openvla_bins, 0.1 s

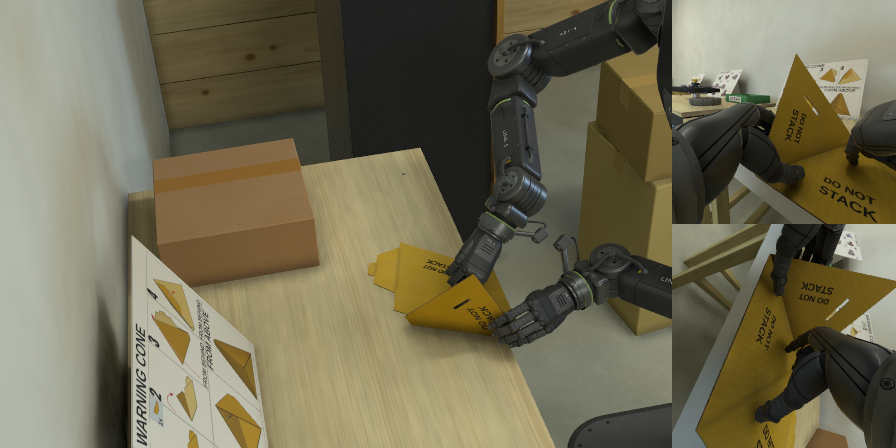R 210 116 1728, -48 60 64, -28 58 -76, 58, tips 13 -10 103, 13 85 105, 5 37 63, -8 34 56, -18 32 51. L 268 160 1629, -79 45 42, 39 -16 91, 49, tips 13 -9 104, 18 -71 105, 3 -69 105, -10 -70 102, -23 -72 92. Base. Camera 1144, -8 -80 -59

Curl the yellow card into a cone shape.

128 128 128 128 128 128 136 127 128 128 128 128 128 128 128 128 128 128 128 128 128 128 126 127 128 121 134 133 154 128 128 128 128 128 128 128 128 128 128 128 128 128 128 128 128 128 128
